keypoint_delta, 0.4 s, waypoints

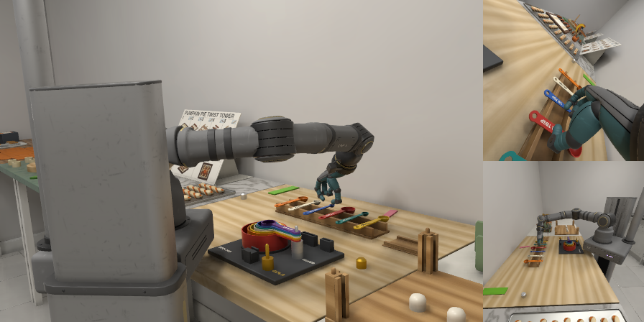R 214 382 1307, -1 100 0, -48 -1 88, 20, tips 13 16 90, 14 61 92, 6 37 62. Base. Camera 444, -1 19 98, 100 6 0

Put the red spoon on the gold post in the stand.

R506513499504499506499500492t500501500i500498500m499500500 B500500500
